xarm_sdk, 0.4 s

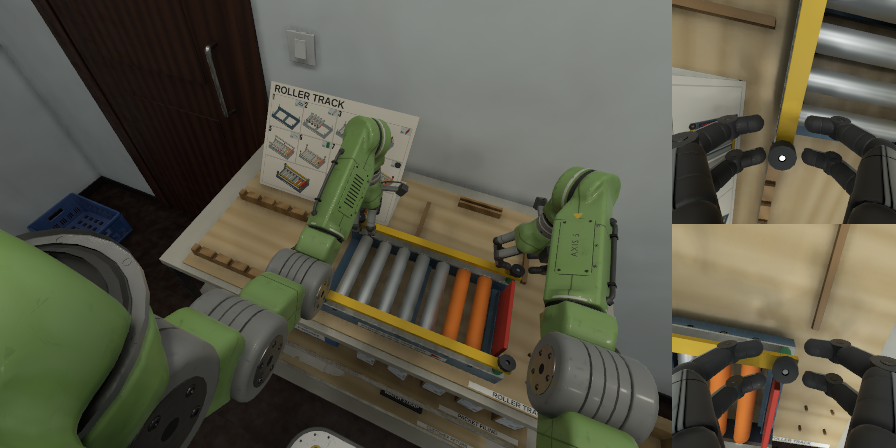R 627 -184 988, 8 2 -100, 22 -97 0, 37, tips 19 -26 131, 18 27 131, -18 26 131, -18 -26 130. L 612 171 976, 1 -8 -100, -99 -16 0, 37, tips 19 26 131, 18 -27 131, -18 -26 130, -18 26 130. Base. Head 24 52. Camera 104 31 1633, 56 25 -79, 41 -91 0
right.set_servo_cartesian([626.6, -183.6, 988.0, 180.0, -4.9, 12.9])
right.set_gripper_position(250)
right.move_thumb(18.7, -26.3, 130.9)
right.move_index(18.4, 26.7, 130.7)
right.move_middle(-18.4, 26.0, 130.8)
right.move_ring(-18.4, -26.4, 130.5)
left.set_servo_cartesian([612.2, 170.8, 976.1, 179.8, -4.9, -80.5])
left.set_gripper_position(248)
left.move_thumb(18.7, 26.3, 130.9)
left.move_index(18.4, -26.6, 130.8)
left.move_middle(-18.4, -25.7, 130.2)
left.move_ring(-18.4, 26.2, 130.4)
base.move(0.0, 0.0, 0.0)
head.move(24.1, 52.0)

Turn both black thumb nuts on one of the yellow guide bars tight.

right.set_servo_cartesian([625.4, -178.6, 983.3, 180.0, -5.4, 30.2])
right.move_index(18.4, 26.8, 130.6)
right.move_middle(-18.4, 26.3, 130.9)
right.move_ring(-18.4, -26.2, 130.6)
left.set_servo_cartesian([612.6, 171.6, 976.7, 180.1, -4.7, -80.1])
left.set_gripper_position(247)
left.move_thumb(18.4, 26.2, 131.0)
left.move_index(18.4, -26.8, 130.7)
left.move_middle(-18.4, -25.7, 130.0)
left.move_ring(-18.4, 25.6, 129.8)
base.move(0.1, -0.1, 0.0)
